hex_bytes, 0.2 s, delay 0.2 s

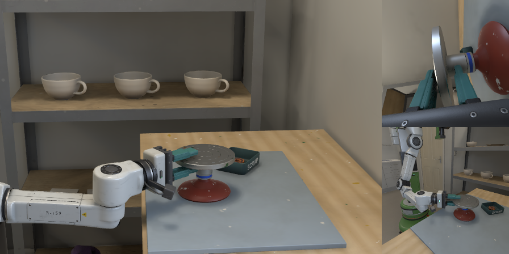R 3 500 1304, 77 0 64, 0 100 0, 32. Camera 605, 0 30 95, 100 -1 0

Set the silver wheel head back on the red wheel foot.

7FE7FC721800800800A7E
